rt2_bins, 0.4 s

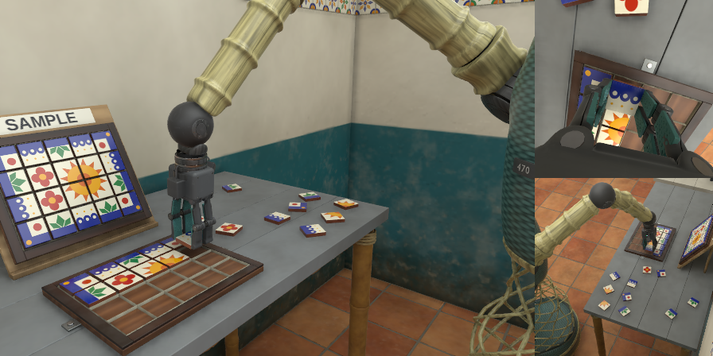R 813 -139 58, 6 -6 -100, -72 69 -9, 49. Base. Camera 723 670 410, -8 -96 -28, -100 9 -1

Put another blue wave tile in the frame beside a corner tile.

0 128 128 125 128 128 128 161 128 128 128
